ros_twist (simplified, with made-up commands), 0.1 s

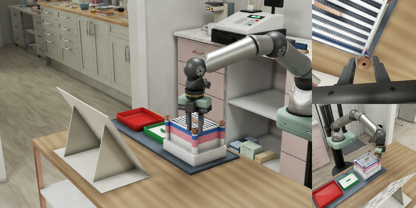R 715 49 153, -1 0 -100, -45 89 1, 33. Base. Camera 1656 1225 771, -52 -79 -33, -83 56 -2

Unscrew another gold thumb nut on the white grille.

twist: {linear: {x: 0.000, y: -0.002, z: 0.006}, angular: {x: -0.03, y: -0.06, z: 0.29}}
gripper: {position: 0.000}
cmd_vel: {linear: {x: 0.000, y: 0.000}, angular: {z: 0.00}}
